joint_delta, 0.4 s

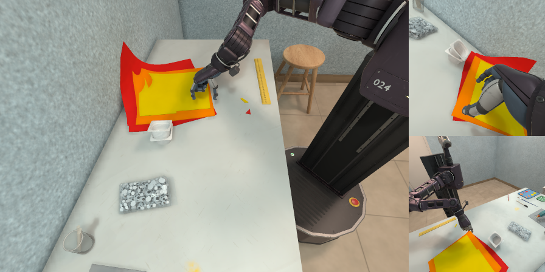R joints 110 102 -123 129 -139 67 -96, 376 -409 94, 11 8 -99, 75 -66 3, 40, tips 13 3 104, 13 75 105, 5 37 63, -8 34 56, -18 33 50. Torso joints 562. Camera 677 17 564, -33 -50 -80, -78 62 -6

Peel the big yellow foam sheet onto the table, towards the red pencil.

R452568479416476362423499t500500500i500500500m500500500r500500500l500500500
